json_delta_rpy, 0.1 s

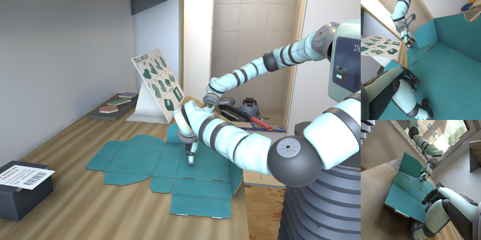R 462 -217 6, 11 28 -95, 34 89 30, 25, tips 13 13 91, 13 66 92, 6 36 63. L 498 12 -1, 0 1 -100, -15 99 1, 24, tips 12 -14 90, 14 -64 90, 5 -37 61. Base. Camera 446 764 416, 11 -93 -35, -99 -12 0

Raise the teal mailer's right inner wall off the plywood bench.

{"right": {"position": {"x": 0.0, "y": 0.0, "z": 0.8}}, "left": {"grip": 0.30}}
